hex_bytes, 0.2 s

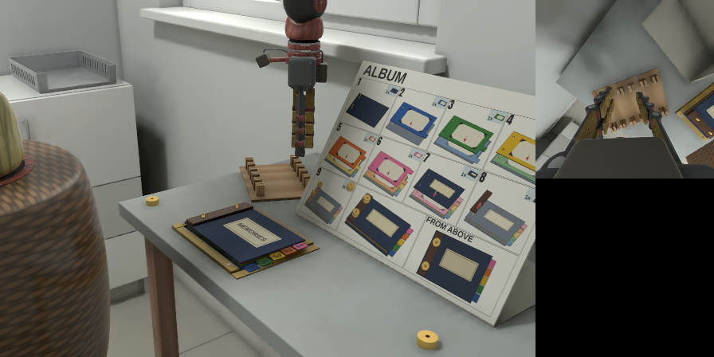R 68 369 1142, -1 100 -1, -14 -1 -99, 46. Base. Camera 452, 0 37 93, 100 0 0

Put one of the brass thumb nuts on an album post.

8157DE802808800C02A6E800800800
